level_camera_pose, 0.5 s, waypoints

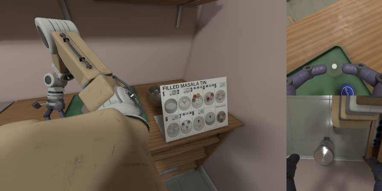R 301 376 -226, 0 100 0, -26 0 96, 126, tips 0 -74 146, 0 74 147. L -452 415 308, -11 87 -49, -98 0 22, 24, tips 0 21 130, 0 -20 130. Base. Head 75 35. Camera 501, 0 58 81, 100 0 0
R575594193500600500474500596126t500500500i500500500 L387604327489587451402500522024t500500500i500500500 B500500500 E500500

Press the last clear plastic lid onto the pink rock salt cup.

L387613327489587451402500522024i500499500 E499500
